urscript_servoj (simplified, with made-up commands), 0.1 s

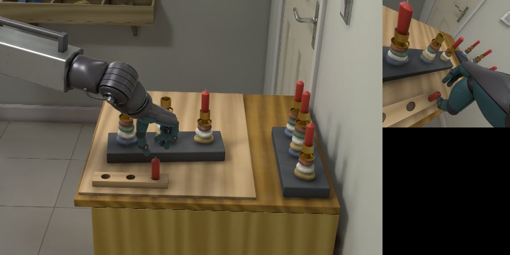R joints 25 83 179 34 -67 -68, 727 -196 912, 0 1 -100, 82 57 0, 37, tips 15 22 122, 24 74 123, 6 74 122, -9 31 78, -18 33 70. Torso joints 692. Base. Camera 639 -1483 1667, 12 87 -48, 99 -12 3
servoj([0.4286, 1.4503, 0.179, 0.6001, -1.1619, -1.1920])
rq_move(154)
set_thumb([0.015, 0.022, 0.122])
set_index([0.024, 0.074, 0.123])
set_middle([0.006, 0.074, 0.122])
set_ring([-0.009, 0.031, 0.078])
set_little([-0.018, 0.033, 0.070])
set_torso([0.692])
set_base([0.000, 0.000, 0.0000])

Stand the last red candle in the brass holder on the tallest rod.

servoj([0.4353, 1.4420, 0.181, 0.6023, -1.1629, -1.2083])
rq_move(153)
set_thumb([0.014, 0.021, 0.122])
set_index([0.024, 0.073, 0.123])
set_little([-0.018, 0.033, 0.071])
set_base([0.000, 0.000, -0.0001])
